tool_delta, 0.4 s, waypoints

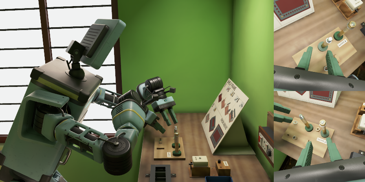R 78 514 1337, 59 73 34, 50 1 -87, 35. L 149 542 1492, 38 81 -46, -76 -1 -65, 35. Base. Camera 662, -1 25 97, 100 4 0

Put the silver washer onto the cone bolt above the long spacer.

R500500500 L443460518513498480500
